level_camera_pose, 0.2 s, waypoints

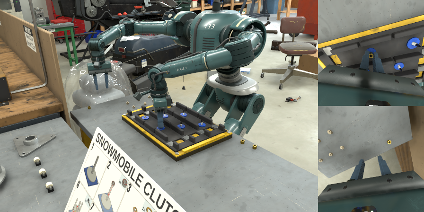R -309 483 1382, 0 100 0, -95 0 -32, 39. L -20 532 1042, 0 100 0, -10 0 100, 12. Base. Camera 585, -2 40 92, 100 5 0
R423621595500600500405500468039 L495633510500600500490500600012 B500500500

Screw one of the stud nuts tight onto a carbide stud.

L495633510500600500510500599027
